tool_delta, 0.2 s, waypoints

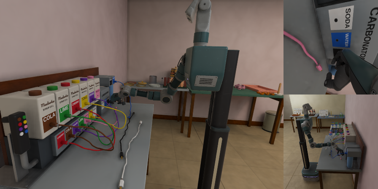R -221 416 1344, -2 71 71, -100 0 -2, 17, tips 17 25 107, 17 69 108, 6 44 74, -10 40 66, -21 39 59. Base. Camera 1290, 1 23 97, 100 -3 0

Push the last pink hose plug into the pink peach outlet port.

R513501520497501497499t501500499i501501500m500500500r500500500l500500500 B500500500
